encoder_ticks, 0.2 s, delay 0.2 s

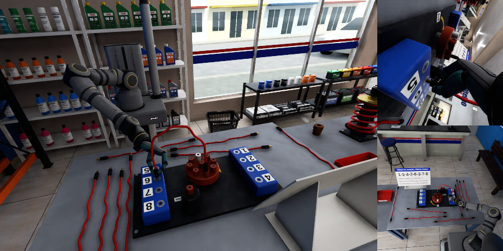R joints 50 69 59 112 -16 -22 -122, 597 91 90, 84 -15 -52, 18 98 2, 10, tips 11 26 104, 17 48 105, 3 48 105. Torso joints 573. Base. Camera 1090 103 531, -86 19 -48, 24 97 -5
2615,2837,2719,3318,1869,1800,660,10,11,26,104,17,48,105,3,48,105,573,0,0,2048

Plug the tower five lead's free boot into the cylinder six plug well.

2704,3011,2778,3295,1719,1838,689,0,14,53,92,17,36,99,4,37,99,573,0,0,2048
